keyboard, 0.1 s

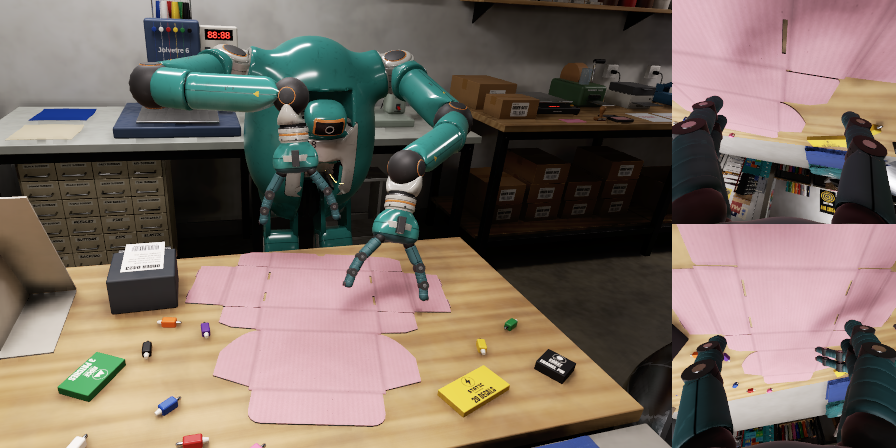R -52 408 905, 11 97 -23, 99 -9 10, 126, tips 0 -75 146, 12 74 147, -12 74 147. L 124 496 786, -13 85 -52, 99 16 1, 126, tips 0 75 145, 12 -74 147, -12 -74 147. Base. Camera 564, 2 43 90, 100 -5 0

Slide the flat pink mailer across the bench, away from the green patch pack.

R> a12 f12 s16 k1 e1 l1
